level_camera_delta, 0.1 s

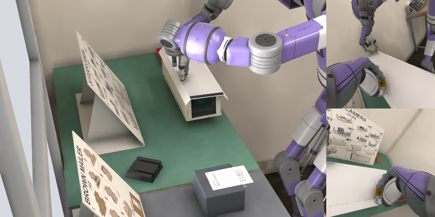R 60 831 1744, 0 100 0, -94 0 35, 21, tips 15 27 125, 24 63 126, 7 63 126, -10 40 66. L 15 831 1539, 0 100 1, -13 1 -99, 20, tips 14 -28 125, 24 -64 126, 7 -62 126, -10 -40 66. Base. Camera 959, -3 53 85, 100 6 0

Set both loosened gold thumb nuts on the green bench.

R500501500500494500484t501509498i499498499m499498498r500500499 L500501499500494500485t501493498i499505498m500502498r500500500 B500500500
